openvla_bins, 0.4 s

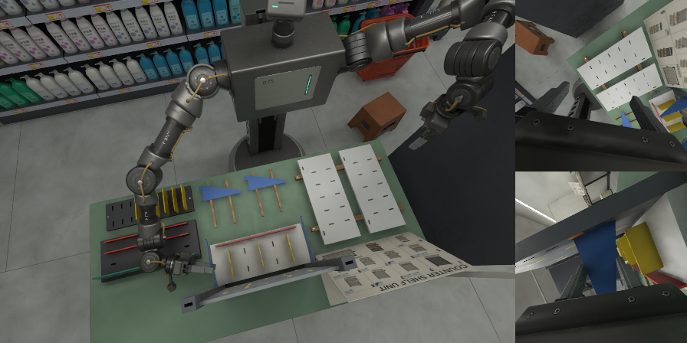R -166 346 919, 99 12 1, -3 18 98, 54. L 522 -127 829, 1 36 93, -52 80 -30, 110. Base. Camera 1109, -1 -36 -93

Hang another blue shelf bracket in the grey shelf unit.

128 130 135 127 129 128 102 128 128 128 128 128 128 255 128 128 128
